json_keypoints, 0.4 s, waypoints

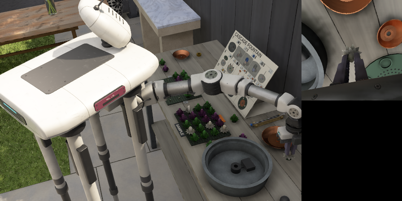R 493 -633 915, 0 0 -100, 75 -66 0, 12. Base. Camera -524 -981 1959, 53 60 -60, 69 -72 -10
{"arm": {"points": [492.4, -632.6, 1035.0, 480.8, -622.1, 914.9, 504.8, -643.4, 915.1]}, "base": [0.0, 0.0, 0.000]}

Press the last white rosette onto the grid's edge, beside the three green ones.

{"arm": {"points": [517.3, -549.1, 1068.3, 509.3, -541.6, 948.3, 524.3, -555.2, 948.2]}, "base": [-0.1, 0.0, 0.000]}
